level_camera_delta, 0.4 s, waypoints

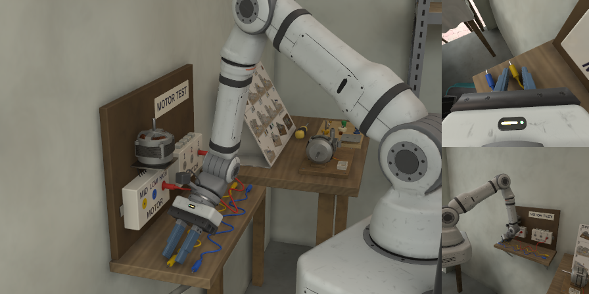R -103 604 1033, -45 70 -55, -77 0 64, 28. Base. Camera 619, 0 33 94, 100 1 0

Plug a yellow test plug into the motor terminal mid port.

R500501499500500500472 B499500500
